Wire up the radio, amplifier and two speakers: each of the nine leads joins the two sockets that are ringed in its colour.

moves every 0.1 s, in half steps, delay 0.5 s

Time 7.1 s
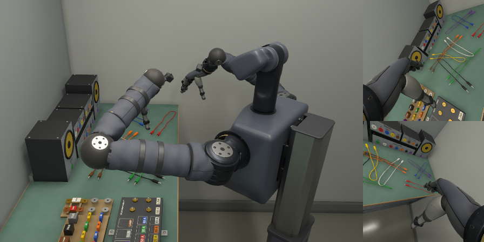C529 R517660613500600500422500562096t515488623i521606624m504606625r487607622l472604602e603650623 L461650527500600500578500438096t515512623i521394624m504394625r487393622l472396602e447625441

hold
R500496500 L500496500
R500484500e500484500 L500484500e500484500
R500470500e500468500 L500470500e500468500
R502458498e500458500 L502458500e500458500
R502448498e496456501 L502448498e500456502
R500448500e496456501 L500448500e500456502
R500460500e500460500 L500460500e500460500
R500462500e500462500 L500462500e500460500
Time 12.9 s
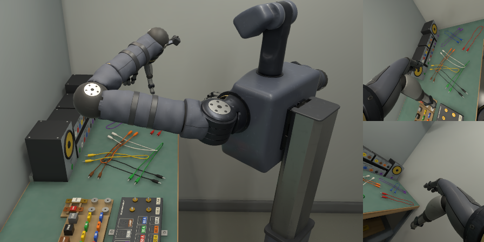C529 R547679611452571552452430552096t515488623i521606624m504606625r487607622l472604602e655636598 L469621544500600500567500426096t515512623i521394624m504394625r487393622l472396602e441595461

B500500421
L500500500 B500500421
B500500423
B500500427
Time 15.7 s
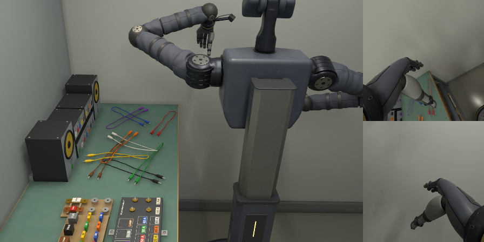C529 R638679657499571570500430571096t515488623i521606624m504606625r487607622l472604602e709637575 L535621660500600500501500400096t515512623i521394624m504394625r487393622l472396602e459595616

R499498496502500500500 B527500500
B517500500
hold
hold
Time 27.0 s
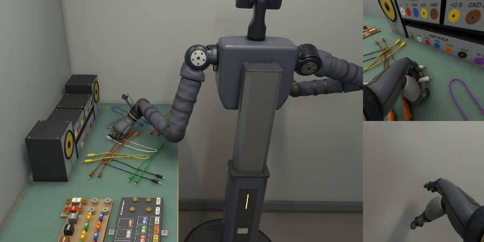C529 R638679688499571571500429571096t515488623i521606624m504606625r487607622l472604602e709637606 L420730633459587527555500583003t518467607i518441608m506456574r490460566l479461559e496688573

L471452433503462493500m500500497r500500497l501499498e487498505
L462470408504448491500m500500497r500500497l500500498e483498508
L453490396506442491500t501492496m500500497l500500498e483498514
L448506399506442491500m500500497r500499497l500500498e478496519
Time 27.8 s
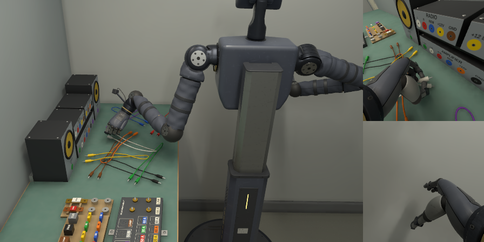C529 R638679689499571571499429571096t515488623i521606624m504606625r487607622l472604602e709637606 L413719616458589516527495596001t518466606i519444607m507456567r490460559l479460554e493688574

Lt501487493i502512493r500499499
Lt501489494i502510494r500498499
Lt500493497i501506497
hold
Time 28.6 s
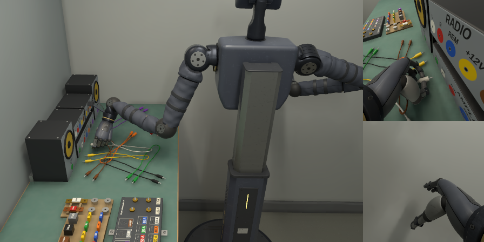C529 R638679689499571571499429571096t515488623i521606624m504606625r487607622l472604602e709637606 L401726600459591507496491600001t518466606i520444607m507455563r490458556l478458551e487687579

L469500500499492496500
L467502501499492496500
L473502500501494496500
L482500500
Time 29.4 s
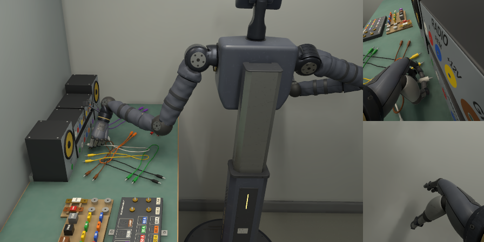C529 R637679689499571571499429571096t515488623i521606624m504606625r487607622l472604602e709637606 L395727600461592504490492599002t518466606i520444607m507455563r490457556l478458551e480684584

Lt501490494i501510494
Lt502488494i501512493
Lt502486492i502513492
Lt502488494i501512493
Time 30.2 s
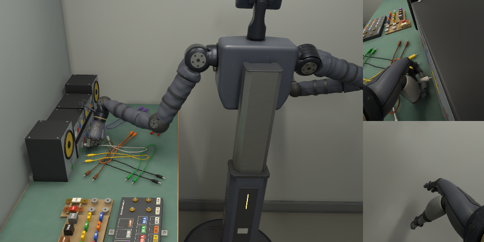C529 R638679689499571571499429571096t515488623i521606624m504606625r487607622l472604602e709637606 L393726600462592504489491599001t518466606i521444608m507455563r490457556l478458551e479684585

L478498501t504480488i504518487
L476498501500500502500t505478486i505520485
L474500502t506476484i505523483
L472498502t507474481i506524480
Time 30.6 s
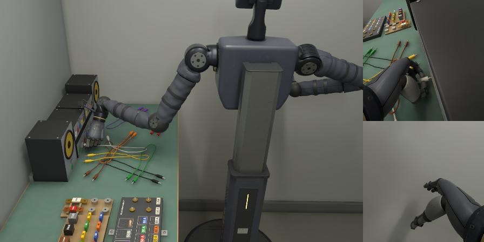C529 R638679689499571571500429571096t515488623i521606624m504606625r487607622l472604602e709637606 L392726600462592504489491599001t517465606i519444607m507455563r490457556l478458551e478683585

L478498501
L480498500t507475482
Li506525480
hold
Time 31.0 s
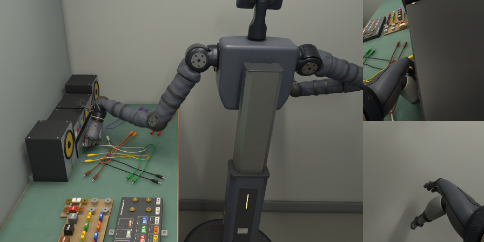C529 R638679689499571571500429571096t515488623i521606624m504606625r487607622l472604602e709637606 L390726600462592504489491599000t515464605i519444607m507455563r490457556l478458551e476682586

hold
L494500499t504486492i503514491
L504500501500500500500t501500500i500501500e504502491
L504502501t500502500i500499500
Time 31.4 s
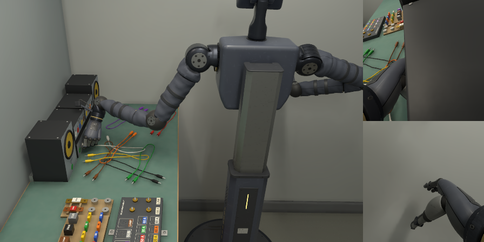C529 R638679689499571571500429571096t515488623i521606624m504606625r487607622l472604602e709637606 L389726600462592504489491599000t514463605i519443607m507455563r490457556l478458551e475682587

L506498499t500503500i500498500
L518482498t500504501i500497500
L534464497500502500500t500506500i499494499m500501503r500501502l500501501
L561450497500508500500t502504500i499495500m500501507r500503503l501503503
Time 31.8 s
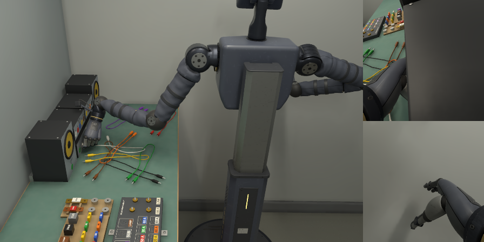C529 R638679689499571571500429571096t515488623i521606624m504606625r487607622l472604602e709637606 L389726600461592504489491599000t514464605i519443608m507455563r490457556l478458551e476682586

L578450502498518500500t503502500m500502507r500501505l501502505
L562468511496538501500m500500506r500501503l500501503e547508441
L536488523496556501500m500500505r500499505l500500502e534496431
L520498528496566501500r500501505l500500502e528490431
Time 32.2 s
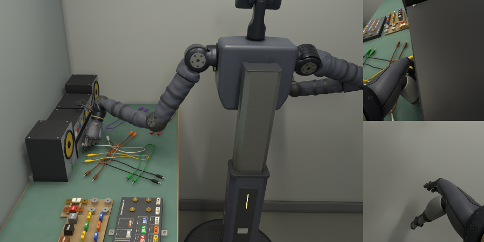C529 R637679689499571571499429571096t515488623i521606624m504606625r487607622l472604602e709637606 L392723600461592504489491599006t514468606i518440608m507455563r490457556l478458551e478683583

L516500527496568501500e524486429
L516500527498566502500r500500502l501500502e521480428
L516498527499566504500t501500501r500500501e517472429
L518498527499566504500l500500502e514466430
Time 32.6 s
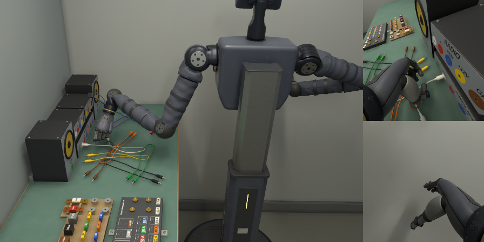C529 R638679689499571571500429571096t515488623i521606624m504606625r487607622l472604602e709637606 L405715602462592510510493599010t517471606i518436608m507457571r490459561l478461555e488685571

L516498529499566504500l500500502e506460433
L514500528499566504500e499456437
L514504526501560504500e494454444
L510518518500544502500e496468464
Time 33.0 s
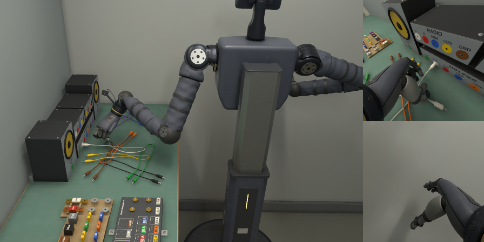C529 R637679689499571571499429571096t515488623i521606624m504606625r487607622l472604602e709637606 L409715608470592526557496582010t517471606i518435608m507457574r490459565l479461558e493681556

L504530511500526502500e501486485
L501524504e501498496
Le502500498
L500500500500500500500
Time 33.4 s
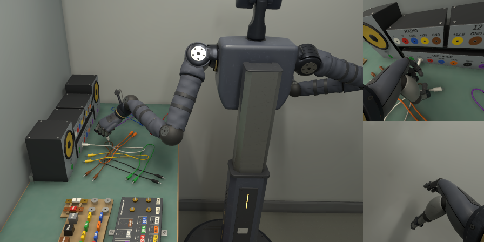C529 R638679689499571571499429571096t515488623i521606624m504606625r487607622l472604602e709637606 L413715614481592535586499550010t518471607i518435608m507457574r490460566l479461559e493674546

hold
L500502502
L498512509
L493524516
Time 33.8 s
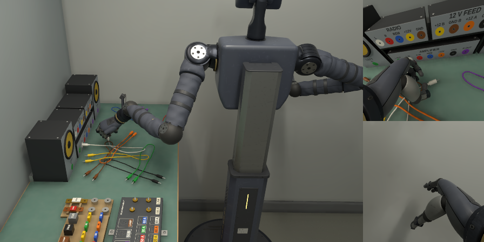C529 R638679689499571571499429571096t515488623i521606624m504606625r487607622l472604602e709637606 L415719617488591539595500530010t518471607i518435608m507457574r490460566l479461560e493670541

L492536520500498500500
L494544522500496500500
L495542515
L497532507
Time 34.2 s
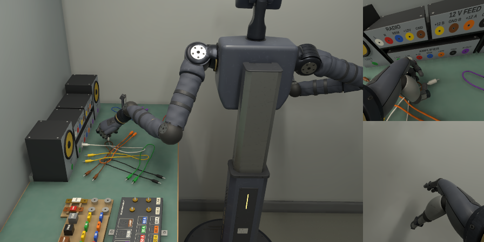C529 R638679688499571571499429571096t515488623i521606624m504606625r487607622l472604602e709637606 L414720618488591539596500530010t518471607i518435608m507457574r490460566l479461560e493670542

L500518502
hold
hold
hold
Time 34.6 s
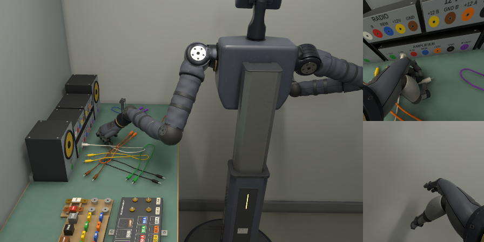C529 R638679689499571571499429571096t515488623i521606624m504606625r487607622l472604602e709637606 L413729622487591538595500531010t518471607i518435608m507457574r490460566l479461560e493675548

Lt500495500i501505500
hold
Li501505500
Li500505500
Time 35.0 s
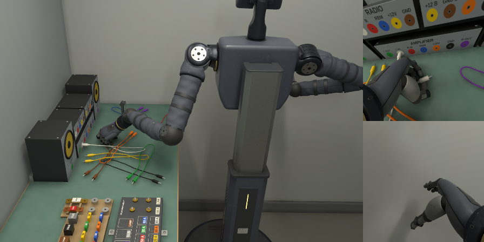C529 R638679688499571571500429571096t515488623i521606624m504606625r487607622l472604602e709637606 L413731622487591539595500531010t518471606i518435608m507457574r490460566l479461560e493676549

Li500505500
Lt499499500i499500500
Lt500495497i501506497m500500499r500500499l500500499
Lt501488494i503512493m500500497r500500497l500500497
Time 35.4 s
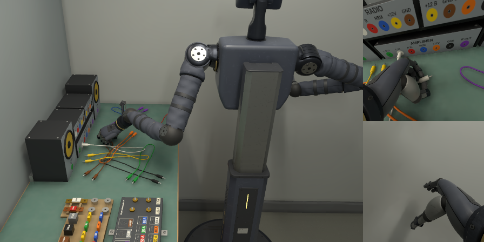C529 R638679688499571571500429571096t515488623i521606624m504606625r487607622l472604602e709637606 L413731622487591539595500531005t518468606i518439608m507457574r490460566l479461560e493676549

Lt501484491i503517490l501500497
Lm500500497r500500497
Lt501484492i499515491m500500497r500500497l501499498
Lm500500497l501499498
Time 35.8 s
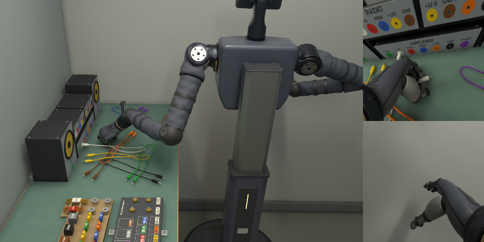C529 R638679688499571571500429571096t515488623i521606624m504606625r487607622l472604602e709637606 L413731622487591539595500531002t518466606i518442608m507457573r490460566l479461559e493676549

L500488498m500500497r500500497l500500498
L500464498i502516491m500500497l500500498e489486486
L499440486500488500500t502486492i502514492m500500497r500499497l500500498e493488487
L500432461499464496500t502490495i501510495m500500497l500499498e508502498
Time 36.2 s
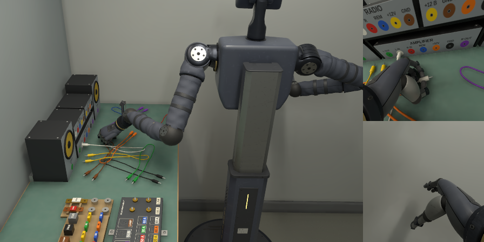C529 R638679689499571571500429571096t515488623i521606624m504606625r487607622l472604602e709637606 L413731622487591539595500531000t518465605i520444607m507457570r490460562l479461556e493676549

L502438442499446494500t502492496i501508496r500499498l500499498e517516513
L502450434499436494500t502490495i502510494m500499498r499499498e516524525
L499460431499432494500t502488494i503512493l500499499e509526533
L499464429501430494500t502486493i503513492m500499499r499499499e502522536
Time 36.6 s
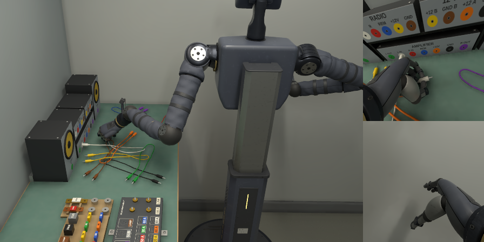C529 R637679689499571571499429571096t515488623i521606624m504606625r487607622l472604602e709637606 L413726622487591538595500532000t517465606i519444608m507457566r490460559l479460554e492675548

L499462427501428494500t502485491i503514491r500498499e492520541
L499462427501428494500t502483490i503516490e484516542
L499468437501438494500e479512537
L496476452501452496500e478506529
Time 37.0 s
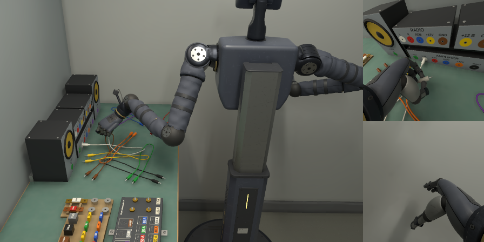C529 R638679689499571571500429571096t515488623i521606624m504606625r487607622l472604602e709637606 L413713609476592530574497567001t517466606i519444608m507456563r490458557l479459551e495677549

L494480460501460496500
L488478464502464498500t503484491i502515490e494524567
L478488472502472498500t502488494i501511493e500532596
L462502486500484498500t502490495i501510494e482514569
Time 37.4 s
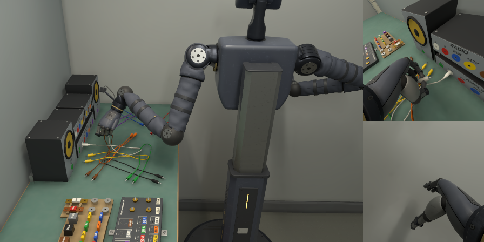C529 R638679689499571571499429571096t515488623i521606624m504606625r487607622l472604602e709637606 L412705592468593515526493596000t517465606i520444608m507455562r490457556l478458551e493682559

L464504493498492500500t502488493i500511493
Lt502490495i499509495
L497500497500500500500t502492496i499507496
hold
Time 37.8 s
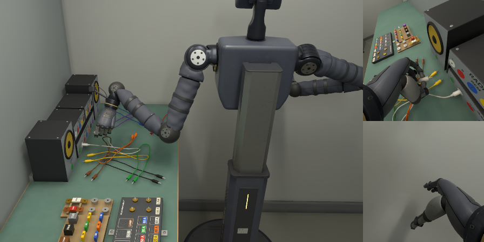C529 R638679688499571571499429571096t515488623i521606624m504606625r487607622l472604602e709637606 L409701584467594509500491600000t516465606i521444608m507455562r490457556l478458551e491686572

hold
hold
hold
hold
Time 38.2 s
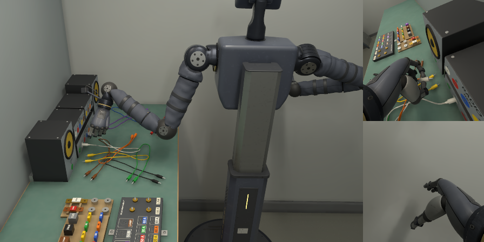C529 R637679688499571571499429571096t515488623i521606624m504606625r487607622l472604602e709637606 L404701583467594507496491600001t516465606i520444608m507455562r490457556l478458551e488686576

L487500499500502498500
L477498499501504496500
L465498501501506494500
L461500500500506492500
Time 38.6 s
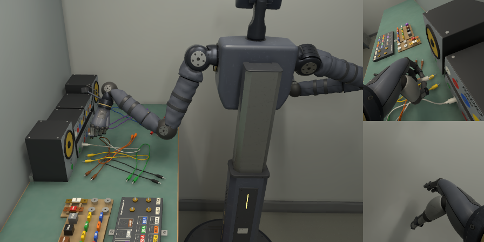C529 R638679689499571571499429571096t515488623i521606624m504606625r487607622l472604602e709637606 L405701583467594507496491600001t517466606i519444608m507455562r490457556l478458551e488686576

L463500500501506494500
L473498500499504496500
L484498499500502498500
L490498500
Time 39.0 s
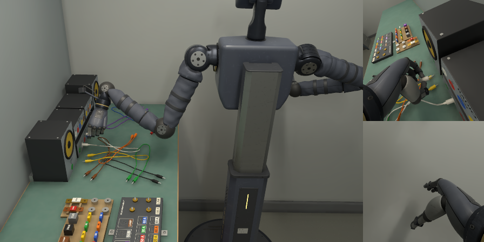C529 R638679689499571571499429571096t515488623i521606624m504606625r487607622l472604602e709637606 L400701583470595508499491600001t517466606i519444608m507455562r490457556l478458551e484684576

L492498500
L494500499
L496500501
hold
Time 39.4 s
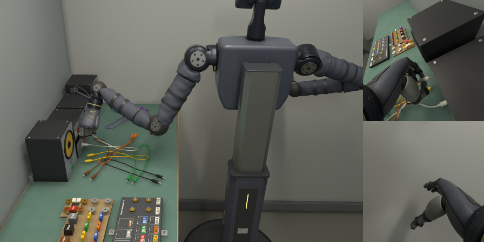C529 R638679689499571571499429571096t515488623i521606624m504606625r487607622l472604602e709637606 L394701583474596509501491600001t517466606i519444608m507455562r490457556l478458551e478682578

hold
hold
L492502500t501488494i502511493m500500501
L485502499t501486493i503513492
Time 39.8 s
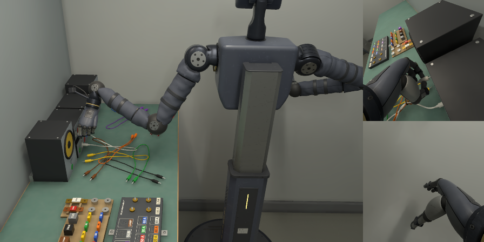C529 R638679689499571571499429571096t515488623i521606624m504606625r487607622l472604602e709637606 L393701582473596509501491600001t517466606i519444608m507455562r490457556l478458551e477681578

L482500500t502483491i504516490
L480500502t503481488i504518487
L478500503t504478486i505521485m500500499
L476500501t505476485i506523483
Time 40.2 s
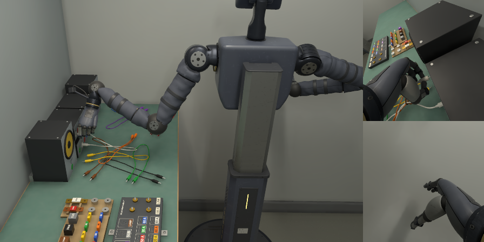C529 R638679689499571571499429571096t515488623i521606624m504606625r487607622l472604602e709637606 L393701583473596509501491600001t517466606i519444608m507455562r490457556l478458551e477681578

L476500501t505474482i506525480
L478500501t507473481i506526479
L478500501
Lt508474481
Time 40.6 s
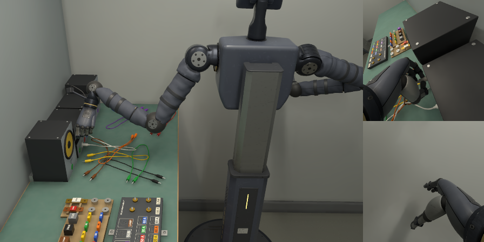C529 R638679689499571571500429571096t515488623i521606624m504606625r487607622l472604602e709637606 L390701583474596509501491600000t516465605i519444608m507455563r490457556l478458551e475680579

hold
hold
L492500500t504486492i503515491e498498492
L504500499500500500500t500501500i500501500e506502491
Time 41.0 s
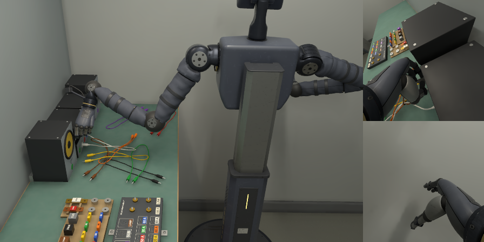C529 R639679689499571571500429571096t515488623i521606624m504606625r487607622l472604602e709637606 L389701583474596509500491600000t513463605i519443608m507455562r490457556l478458551e474679580

L506502501t500502500i500499500
L506498501t499502499i499498499
L516482499t499503499i499497499
L532464495t500506500i499494499m500501503r500501502l500501501
L557456498500504500500t502504501m500501507r500504504l501503503e535526521
L579458504500512502500t504502501m500502507r500501505l501502505e564546570
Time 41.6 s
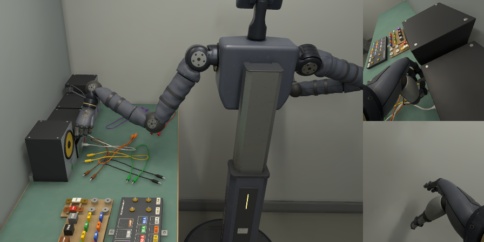C529 R638679689499571571500429571096t515488623i521606624m504606625r487607622l472604602e709637606 L390701583473596509500491600000t514464606i519443608m507455562r490457556l478458551e474680578

L580484520499530504500t503500501m500500506r500501503l500501503e585548555
L567514537497550507500m500500505r500499504l500500502
L556532543497560507500t501500500l500500502
L550536544500564508500t501500500r500499503
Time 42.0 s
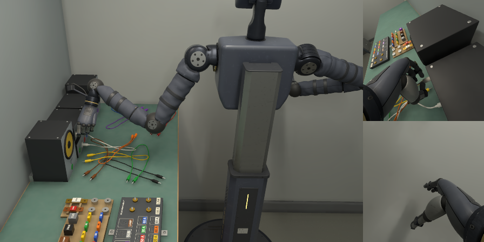C529 R638679689499571571499429571096t515488623i521606624m504606625r487607622l472604602e709637606 L395696582473596509501491600009t513470605i518437608m507456564r490457557l478459552e478682579

L548538545502564510500m499499501r500500502l501500502e599508446
L547536547504564509500e592496435
L547534549504564507500m500500501r500501501l500500502e574478408
L547534547504562507500r500501501e551458377
